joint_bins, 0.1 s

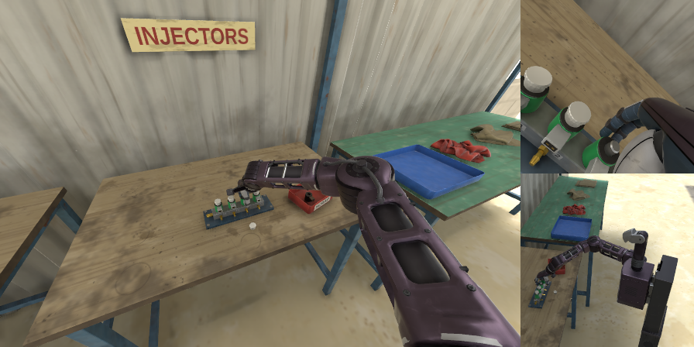R joints 95 17 -114 73 69 -44 57, 633 -8 912, 0 0 -100, 97 26 0, 47, tips 12 9 104, 20 69 106, 5 69 106, -8 34 50, -18 33 45. Torso joints 651. Base. Camera 139 -11 1388, 80 -9 -59, -11 -99 0

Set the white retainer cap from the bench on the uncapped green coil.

130 128 129 129 130 126 127 151 128 128 128 128 128 128 128 128 128 127 128 130 128 128 128 128 128 128 128
